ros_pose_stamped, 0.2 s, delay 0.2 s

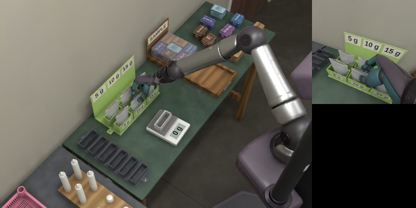R 637 309 96, -14 44 -89, 90 42 7, 4, tips 15 37 124, 23 56 125, 7 56 126, -10 42 57, -22 41 52. Base. Camera -320 757 1497, 51 -29 -81, -49 -87 0
pose: {position: {x: 0.6373, y: 0.3090, z: 0.0965}, orientation: {x: -0.515, y: -0.824, z: -0.153, w: 0.179}}
gripper: {position: 0.0043}
thumb: {thumb_x: 0.0151, thumb_y: 0.0365, thumb_z: 0.1242}
index: {index_x: 0.0232, index_y: 0.0559, index_z: 0.1253}
middle: {middle_x: 0.0065, middle_y: 0.0557, middle_z: 0.1256}
ring: {ring_x: -0.0101, ring_y: 0.0418, ring_z: 0.0575}
little: {little_x: -0.0219, little_y: 0.0415, little_z: 0.0520}
base: {forward: 0.0000, left: 0.0000, turn_left: 0.000}

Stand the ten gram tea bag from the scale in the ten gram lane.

pose: {position: {x: 0.6378, y: 0.3092, z: 0.0952}, orientation: {x: -0.515, y: -0.824, z: -0.154, w: 0.179}}
gripper: {position: 0.0023}
thumb: {thumb_x: 0.0151, thumb_y: 0.0355, thumb_z: 0.1242}
index: {index_x: 0.0232, index_y: 0.0549, index_z: 0.1253}
middle: {middle_x: 0.0065, middle_y: 0.0547, middle_z: 0.1256}
ring: {ring_x: -0.0104, ring_y: 0.0412, ring_z: 0.0579}
little: {little_x: -0.0216, little_y: 0.0415, little_z: 0.0519}
base: {forward: -0.0002, left: 0.0000, turn_left: 0.000}
